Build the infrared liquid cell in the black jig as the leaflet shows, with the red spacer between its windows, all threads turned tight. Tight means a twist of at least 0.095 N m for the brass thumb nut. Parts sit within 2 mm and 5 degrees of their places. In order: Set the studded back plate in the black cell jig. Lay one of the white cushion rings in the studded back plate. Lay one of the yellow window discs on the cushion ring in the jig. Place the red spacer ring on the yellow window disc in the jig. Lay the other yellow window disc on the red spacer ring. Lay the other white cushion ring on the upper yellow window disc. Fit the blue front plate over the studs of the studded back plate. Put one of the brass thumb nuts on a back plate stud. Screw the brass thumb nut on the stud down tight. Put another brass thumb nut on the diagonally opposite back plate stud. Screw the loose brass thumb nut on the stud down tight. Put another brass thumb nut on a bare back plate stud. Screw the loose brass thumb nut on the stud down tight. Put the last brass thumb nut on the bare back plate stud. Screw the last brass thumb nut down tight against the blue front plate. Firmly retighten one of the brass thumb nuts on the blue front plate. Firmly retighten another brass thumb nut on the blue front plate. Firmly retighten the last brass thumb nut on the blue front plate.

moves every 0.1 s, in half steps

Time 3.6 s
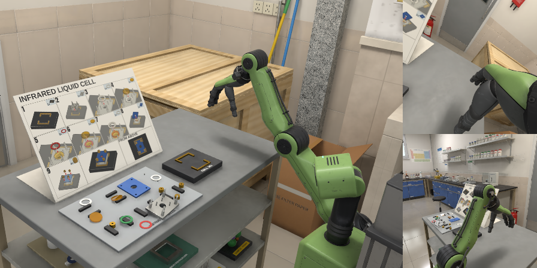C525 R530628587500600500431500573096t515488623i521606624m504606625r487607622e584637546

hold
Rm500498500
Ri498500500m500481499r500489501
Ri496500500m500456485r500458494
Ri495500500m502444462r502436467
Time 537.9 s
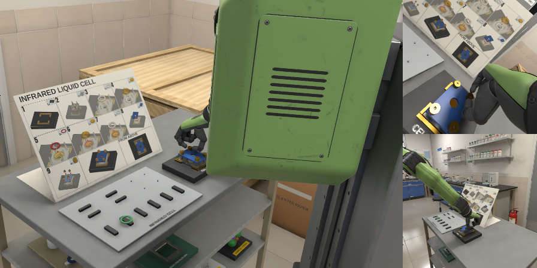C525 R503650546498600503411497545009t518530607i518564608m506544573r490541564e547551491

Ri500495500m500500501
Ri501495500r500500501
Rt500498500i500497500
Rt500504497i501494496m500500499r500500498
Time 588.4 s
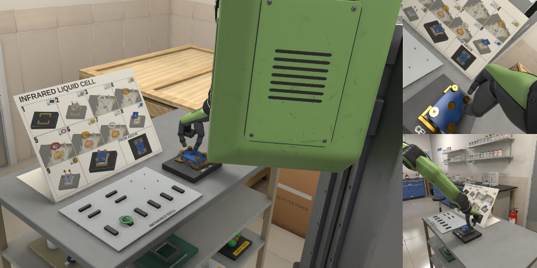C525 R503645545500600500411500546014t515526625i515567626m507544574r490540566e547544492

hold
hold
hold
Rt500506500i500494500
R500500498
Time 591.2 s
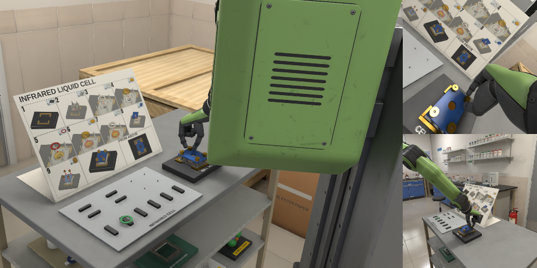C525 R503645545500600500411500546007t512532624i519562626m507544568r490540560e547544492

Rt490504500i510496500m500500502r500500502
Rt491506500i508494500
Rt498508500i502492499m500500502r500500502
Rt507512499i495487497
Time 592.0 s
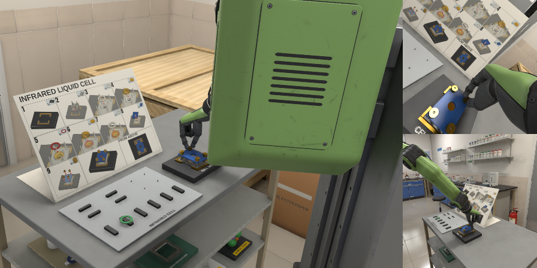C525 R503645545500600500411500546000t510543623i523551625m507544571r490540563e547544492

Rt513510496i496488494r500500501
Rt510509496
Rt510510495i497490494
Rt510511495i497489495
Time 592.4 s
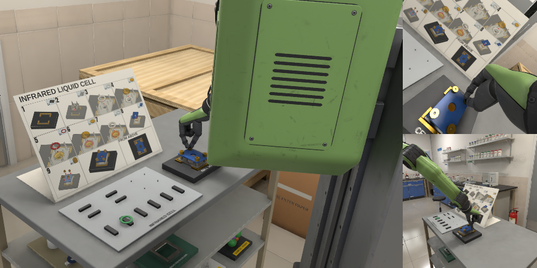C525 R502645545500600500411500546000t510542622i520552624m507544571r490540563e546544492

Rt511512495
R506504503502502500500m500500501
R505506505t507494502i498507502
Rt508491502i498510502
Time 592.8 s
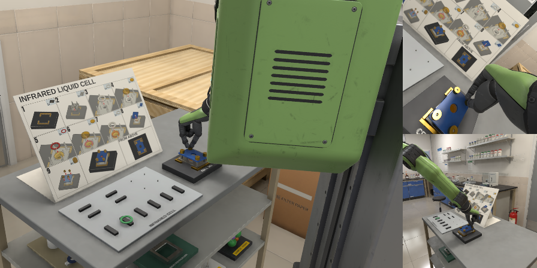C525 R502645544500600500411500546000t508541622i517551624m507544572r490540563e547544492

Rt507490502i498512502
Rt502490502i500510501
Rt495492502i506503500
Rt490496502i510497500
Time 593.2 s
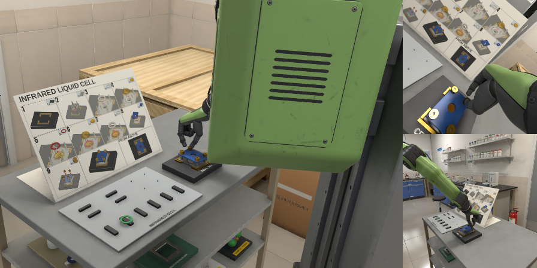C525 R502644545500600501411499546000t513539622i520562626m507544572r490540563e547544492

R504506499t488499502i510494500
Rt491500501i505493499
Rt499504500i498490498
Rt508509498i494485495
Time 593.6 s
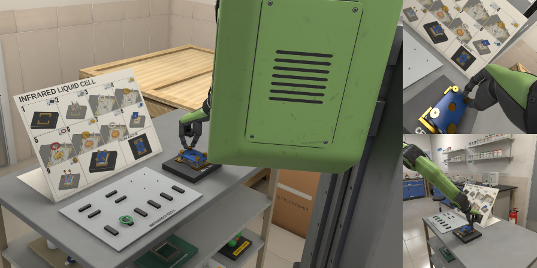C525 R503645545500600501412500547000t506542623i525553625m507544572r490540563e547544492

Rt512512497i494484494
Rt513507499i496491497
Ri497493497
Rt513507498i497493496
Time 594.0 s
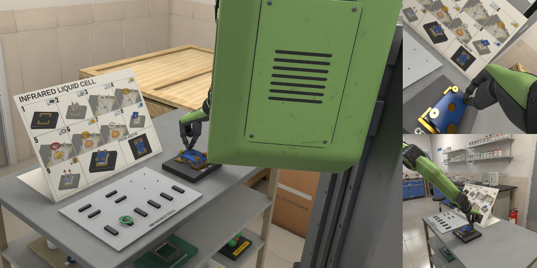C525 R502645545500600501411499546000t507544623i522550624m507544572r490540563e547544492

Rt514508497
Rt514509495i498491495
Rt515510495i498490495
hold
Rt515512495
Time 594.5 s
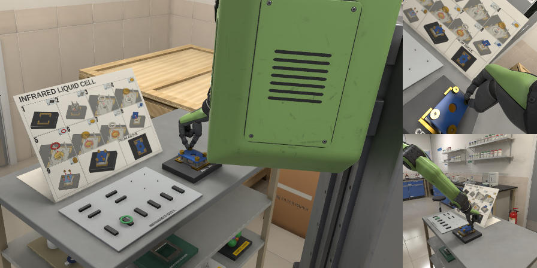C525 R502645545499600500411499546000t505542621i520550624m507544572r490540563e547544492

hold
Rt511507498i498495498
Rt511496501i496506501
Rt511489503i495513502
hold
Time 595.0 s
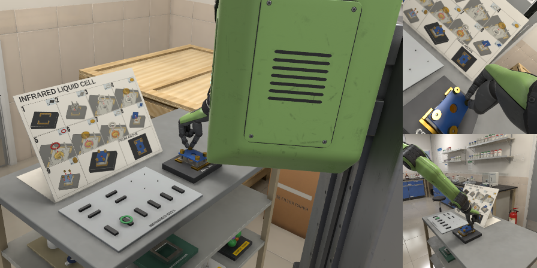C525 R502645545499600501411499546000t510540622i517553624m507544572r490540563e547544492

Ri499510502
Rt501494501
hold
Rt500501500
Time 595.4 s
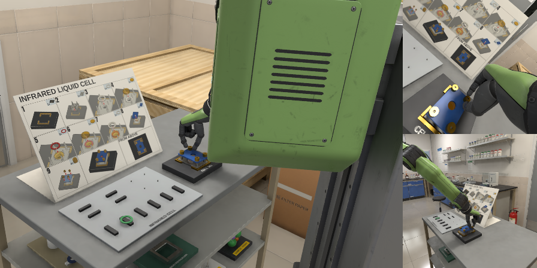C525 R503645545500600500412500547007t515531624i516563626m507544572r490540563e547544491

Rt500500501i499500500m500500501r500500501
Rt500499501m499500502r500500503
hold
Rt500496500i499504500
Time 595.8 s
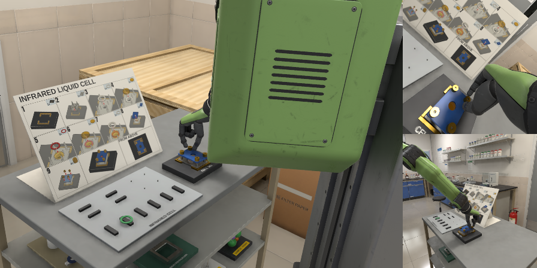C525 R503645545500600501412500547008t515531625i515563626m506544574r490540566e547544491

Ri500504500
hold
Rm500499500
hold
hold
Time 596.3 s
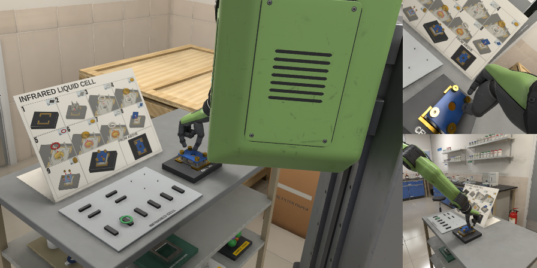C525 R503645545500600501411500547013t515527624i516566626m506544574r490540566e547544491

R498498498498498500500
R493494493496496499500
R486492487496492497500
R483494483496492497500
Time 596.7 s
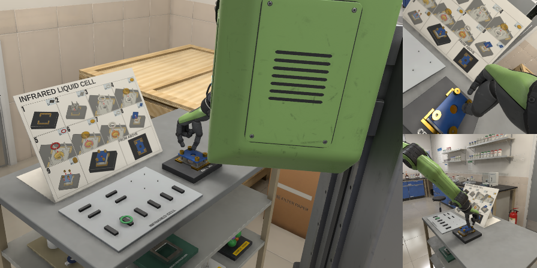C525 R501644543501600499410501543013t515527624i516566626m506543574r490540566e546543492

R483498481498492498500
R481500479498492500500
R483502479500492500500
R487508482502494500500
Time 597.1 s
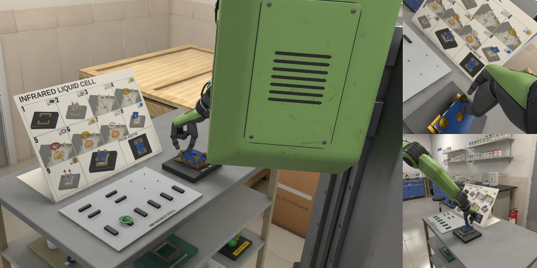C525 R497645539501600498407502538013t515527624i516566626m506543574r490540566e545541493

R492508487504496503500
R495506491
hold
hold
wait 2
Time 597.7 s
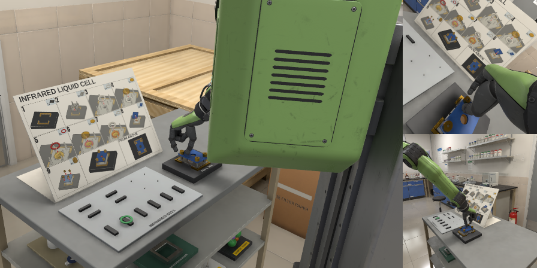C525 R496646538500600499407500537013t515527624i516566626m506543574r490540566e546543492

R502498500498500498500
R502496498
hold
hold
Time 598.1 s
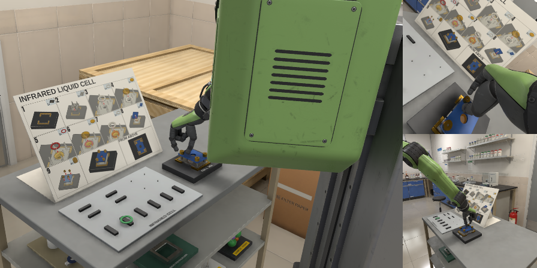C525 R497645538501600499407502537013t515527624i516566626m506543574r490540566e546542493

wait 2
Rt500506500i500494500
hold
Ri500494500
Rt500505500i500493500
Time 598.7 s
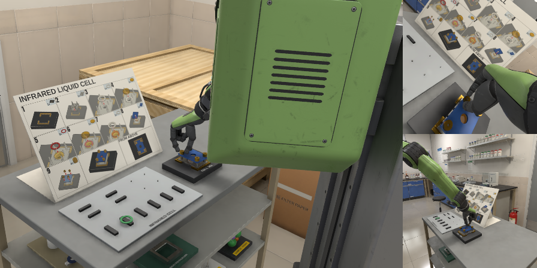C525 R497645538501600499407502537005t515533625i516561626m506543574r490540566e546542493

Rt500505500i501494500
Rt500501500i500497499
Rt501506498i502491497m500500499r500500499
Rt501513495i502485494m500500497r500500497
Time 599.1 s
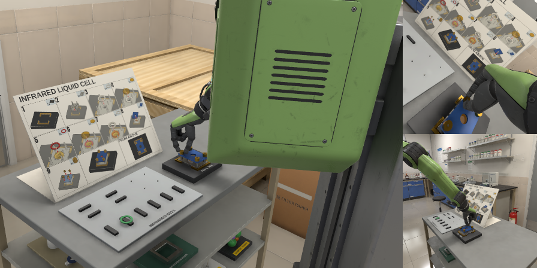C525 R497645538501600499407502537003t515534625i516559626m506543574r490540566e546542493

Rt502518493i503481492
Ri503482493m500500497r500500497
Ri503482493m500500497r500500497
Rt503515495i503484494m500500497r500500497
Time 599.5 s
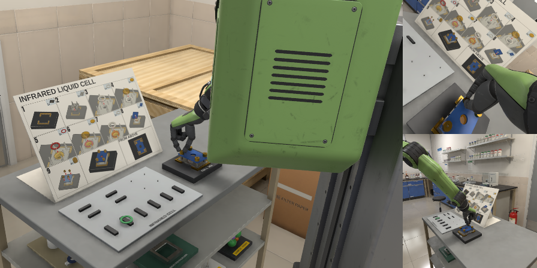C525 R496645538501600499407501537000t514540622i517553624m506544570r490540562e545541493

R504504501498500500500t501505499i501493498m500500497r500500497
Rt501506498i501492497m500500497r500500497
Rt501508498i501491497m500500497r500501498
Rt502509497i502491496m500500497r500501498
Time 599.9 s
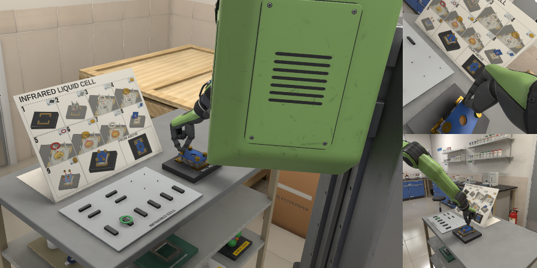C525 R496645538501600498407502536000t515540623i517552624m506544567r490541559e545541493

Rt502510496i502490495m500501498
Rt502511496i502488495m500501498r500501498
hold
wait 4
Rt502509497i502495497m500500501r500500501
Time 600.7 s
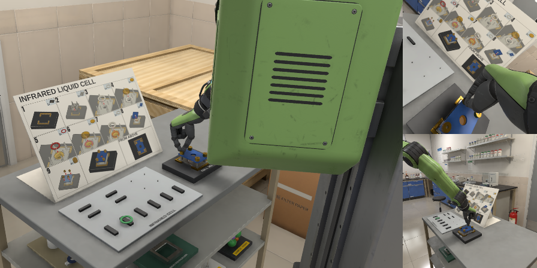C525 R496644538501600498407502536000t515540623i517552624m506545564r490542556e545541493

Rt499496500i501507500m500500502r500499502
Rt498495500i502508500m500500503r500499503
R502504498t494496500i504506500m500500503
Rt492498501i507501501r500500502
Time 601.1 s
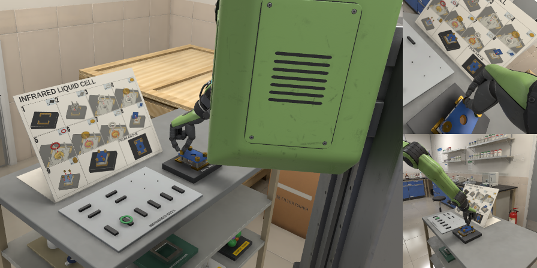C525 R496645538501600498407502536000t514540622i520559624m506545567r490541559e545541493

Rt491501501i507496500m500500502r500500502
Rt493503501i504495500
Rt499505500i499492499m500500502
Rt506509498i495488496r500500501
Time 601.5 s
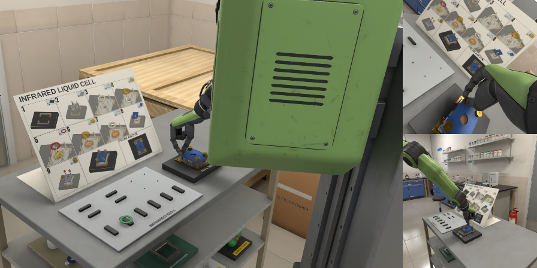C525 R497644537501600498407502537000t510543623i525552624m506545569r490541561e545541493

Rt511512496i495486494
Rt511507498i496493497
Rt512507498m500500501r500500501
R502506502t512509497i497491496
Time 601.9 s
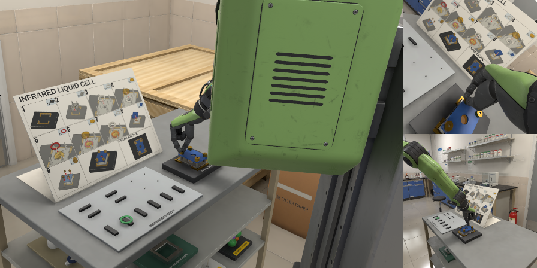C525 R496644537501600498407502536000t511543623i521551624m506545570r490541562e545541493

Rt512511495i498491495
Rt512513494i498489494
Rt511514493i498488493
Rt511515493
Rt513516493
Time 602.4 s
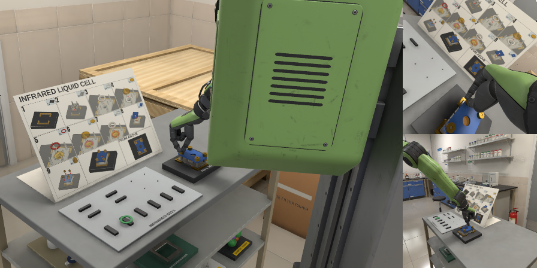C525 R496645536501600497407502536000t507542622i517551623m506545571r490541562e545541493

Rt514517493
Rt509498501i499505501
Rt510494501i499509501
Rt509494501
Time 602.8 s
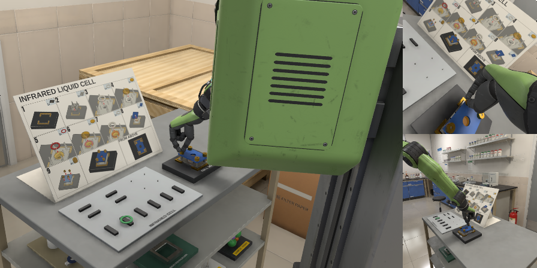C525 R496645536501600498407502536000t510541622i517553623m506545571r490541562e545541493

Rt503495501i501506501
Rt494497501i506501501
Rt490500501i509497500
Rt489501501i508495500
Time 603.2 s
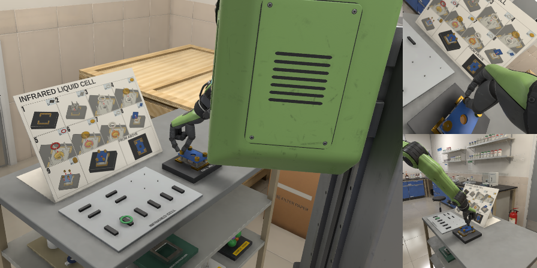C525 R496645537501600498407502536000t513541622i522558624m506545571r490541562e545541493

Rt495503501i503493499
Rt504507499i497490497
Rt510511498i494486495
Rt512506499i495491497
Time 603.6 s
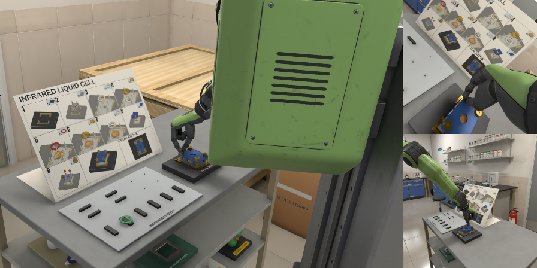C525 R497644537501600498407502537000t510544622i523550623m506545571r490541562e545541493

Rt512506498i496493497
Rt513508497
Rt513510496
Rt513512495i499492496
Rt513513494i499490495
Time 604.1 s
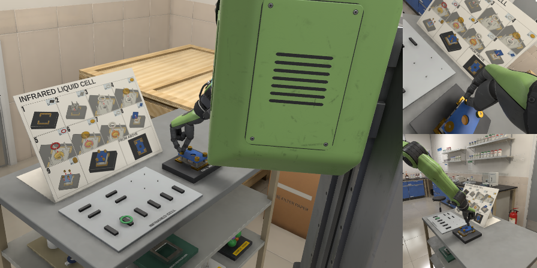C525 R496644537501600498407502536000t510543623i520550624m506545571r490541562e545541493

Rt512514493i499489494
Rt512515493i499488494
Rt512516493
Rt509516494
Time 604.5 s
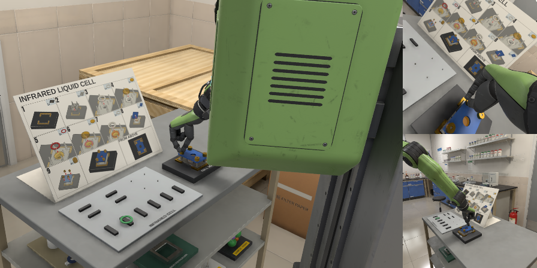C525 R496645536501600497407502536000t507542622i517550623m506545571r490541562e545541493

Rt509509497i501495497
Rt508498500i500506500
Rt508494501i500510501
hold
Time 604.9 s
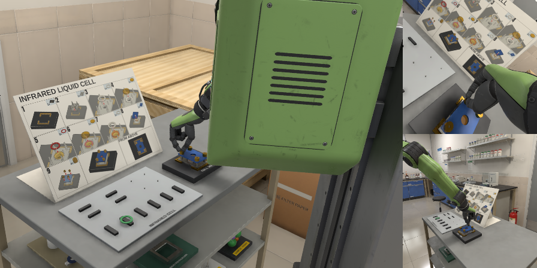C525 R496645537501600498407502536000t513541621i518556623m506545571r490541562e545541493

Rt503494501
Ri500502501
Rt499495501i501500500
Rt500499500i500499500
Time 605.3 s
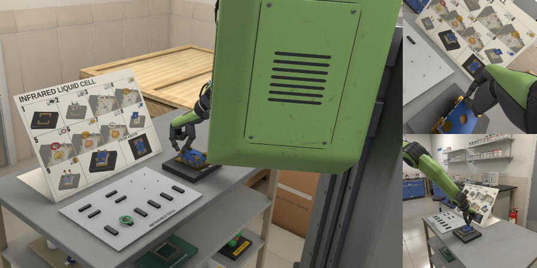C525 R496645538501600498407502537000t515540621i518560624m506545571r490541562e545541493

Rt500495503i498499501m500499503r500499502
Rm500499504r500499504
Rt500494504i499500501m500500502
R500500500t500496502i500497499m500500501r500500501
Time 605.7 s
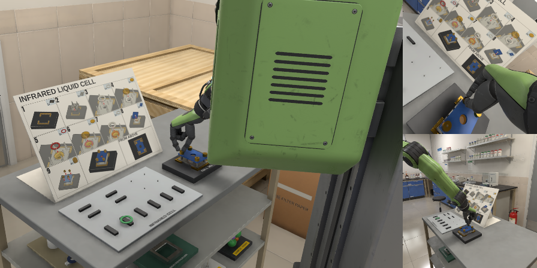C525 R496644538501600498407502537000t515540622i516559625m506544574r490540566e545541493

Rt501504499i501489496m500500498r500500498
Rt502512495i503483493m500500497r500500497
Rt502514495i503485494r500500497
Ri502488495m500500497r500500497
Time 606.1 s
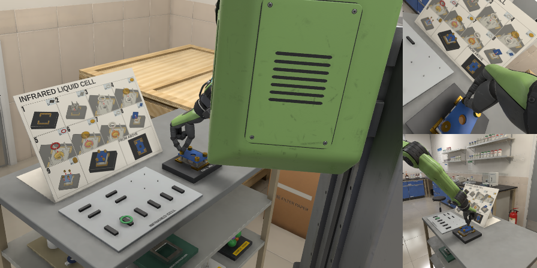C525 R496644538501600498407502537000t516540623i518553623m506544571r490540563e545541493

R500502498m500500497r500500497
Rm500500497r500500497
Rm500500497r500500497
R500500502
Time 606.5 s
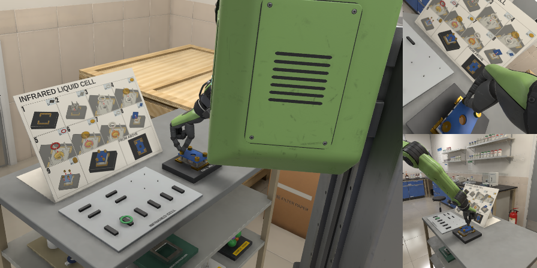C525 R496644538501600498407502537000t515540623i517553623m506544567r490540559e545541493

Rm500500497r500501497
hold
hold
Rm500500497r500501499
hold
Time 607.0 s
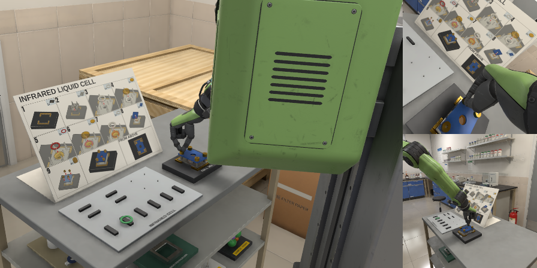C525 R496644538501600498407502537000t515540623i517553623m506544565r490542557e545541493

hold
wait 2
Rt502511496i502491496m500500501r500501500
Rt500501499i500500499m500499504r500499504
Rt500491501i499510502m500499510r500499507
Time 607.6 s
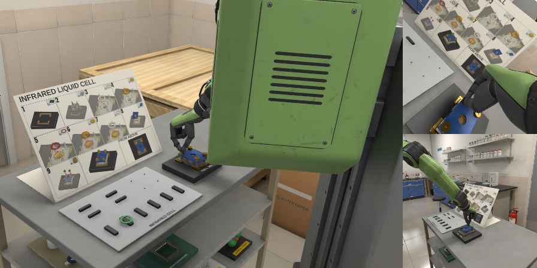C525 R496644538501600498407502537000t516540623i517553623m506544565r490542558e545541493

Rt499487501i498514502m500500507r500499507
Rt499485502m500500504r500499506
R500500498t499488502m500500502r500499504
Rt500496500m500500502
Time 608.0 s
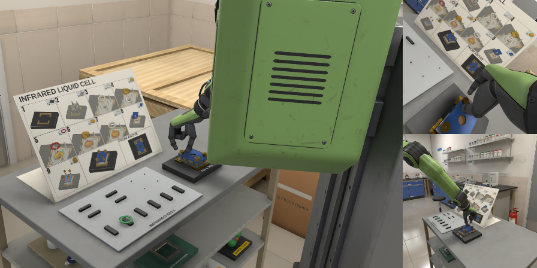C525 R496644538501600498407502537015t515525625i515566625m507543572r490540566e545541493

Rt500501500m500500502
Rm500500502
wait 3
R500502498
R503506496
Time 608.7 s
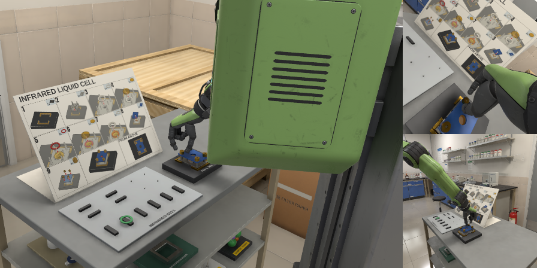C525 R496645538501600498407502537013t515527624i515567625m507543574r490540566e545541493

R505508497502500500500
hold
R500500498
hold
hold
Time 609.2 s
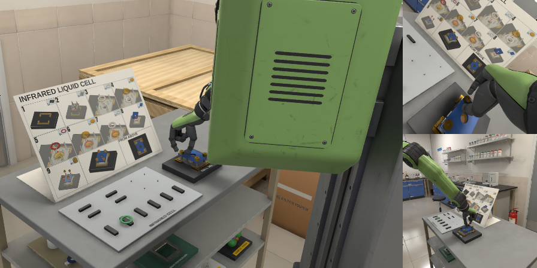C525 R497646538501600499407502537013t515527624i515567625m507543574r490540566e546542493

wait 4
Rt500505500i500496500
hold
Rt500505500i500496500
Rt500505500i500495500
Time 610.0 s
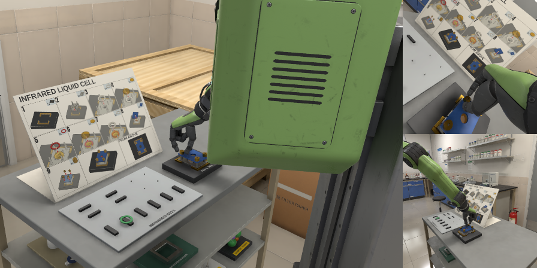C525 R497646538501600499407502537007t515531624i515563625m507543574r490540566e546542493

Rt500504500
Rt500504500i500495500
Rt500501500i500498500
Rt501507498i501493498m500500499r500500499
Rt501514495i502487495m500500497r500500497
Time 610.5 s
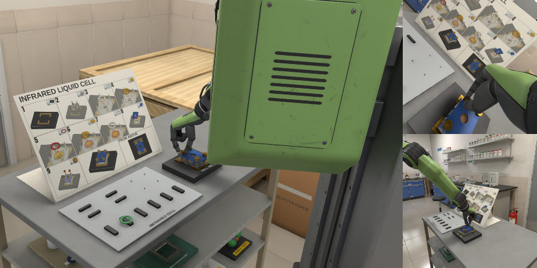C525 R497645538501600499407502537002t515534625i516560626m507543574r490540566e546542493

Rt502517493i503483493
Ri503484494m500500497r500500497
Rt502517494i503484494m500500497r500500497
Rm500500497
Rm500500497r500500497
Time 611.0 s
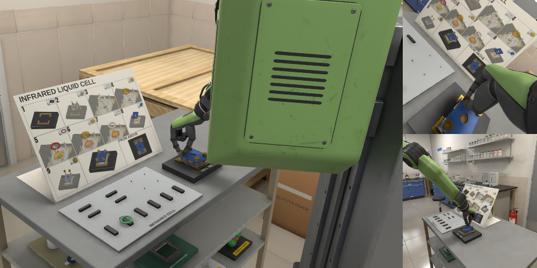C525 R497646538501600499407502537001t515535624i516559625m507544569r490540561e546542493

hold
Rt503517495m500500497r500501497
hold
Rt503517494m500500497r500501498
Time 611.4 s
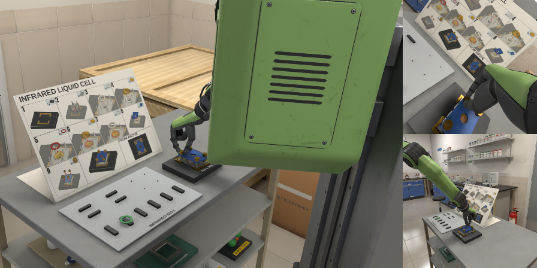C525 R497646538501600499407502537001t515536624i516559625m507544565r490541558e546542493

hold
Rm500501498r500501498
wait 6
Rt501509497i501491497m500500501r500500501
Rt500496500i501504500m500500502r500499502
Rt499496500i502505500m500500503r500499503
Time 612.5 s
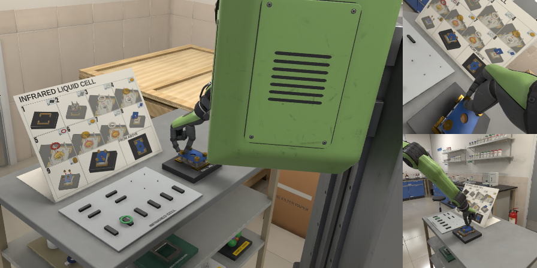C525 R497646538501600499407502537004t515534624i517561625m507545565r490542557e546542493

Rt495497500i505503500m500500503
Rt490502500i508499500r500500502
Rt489505500i509495500m500500502r500500502
Rt493507500i506493500
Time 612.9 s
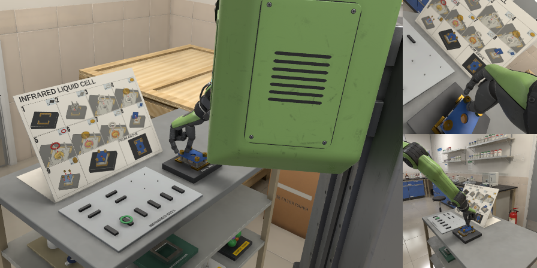C525 R497646538501600499407502537002t504535624i526560625m507545568r490541560e546542493

Rt502509499i501491498m500500502
Rt510513498i495486496r500500501
Rt514515496i493484494
Rt515509498i495489496
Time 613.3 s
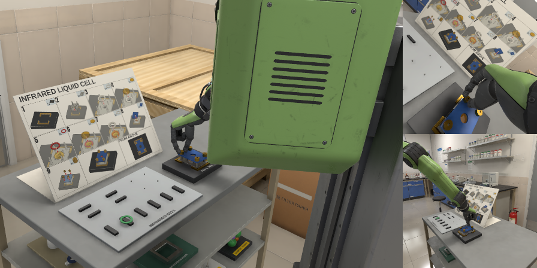C525 R497645538501600499407502537000t506541624i525554625m507545569r490541561e546542493

Rt514509498i495490496m500500501
Rt515511497i496489495
Rt515512496i496488494r500500501
Rt515514495
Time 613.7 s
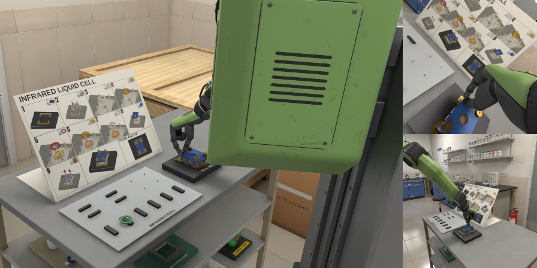C525 R496645538501600499407501536000t509542623i521552624m507545570r490541561e545542493

Rt515515494i497488494
hold
Rt511513494i498489495
hold
